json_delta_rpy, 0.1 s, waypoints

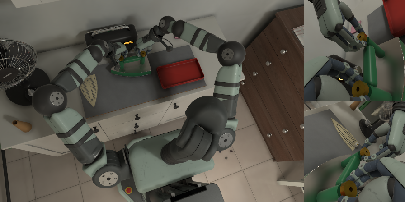R 547 -62 148, 1 -1 -100, 8 100 -1, 20, tips 13 23 104, 20 56 105, 5 55 105, -8 34 50. L 547 48 150, 0 0 -100, -57 82 0, 20, tips 12 -23 104, 20 -55 105, 6 -55 105, -9 -34 50. Base. Camera 42 139 1016, 28 -18 -94, -30 -95 10

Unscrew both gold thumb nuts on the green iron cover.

{"right": {"position": {"x": -0.8, "y": 1.1, "z": 0.3}, "rotation": {"roll": 0.0, "pitch": 0.9, "yaw": 34.4}, "grip": 0.08, "thumb": {"thumb_x": -0.9, "thumb_y": 11.7, "thumb_z": -3.1}, "index": {"index_x": -1.1, "index_y": -5.1, "index_z": -1.4}, "middle": {"middle_x": -0.2, "middle_y": -4.9, "middle_z": -1.4}, "ring": {"ring_x": 0.0, "ring_y": 1.0, "ring_z": -2.3}}, "left": {"position": {"x": 0.3, "y": 0.5, "z": 0.2}, "rotation": {"roll": -0.3, "pitch": -0.1, "yaw": 32.6}, "grip": 0.07, "thumb": {"thumb_x": 2.5, "thumb_y": -12.6, "thumb_z": -3.2}, "index": {"index_x": -1.1, "index_y": 6.5, "index_z": -1.8}, "middle": {"middle_x": -0.2, "middle_y": 6.7, "middle_z": -2.3}, "ring": {"ring_x": 0.0, "ring_y": -0.5, "ring_z": -1.1}}, "base": {"forward": -0.1, "left": 0.3, "turn_left": 0.0}}
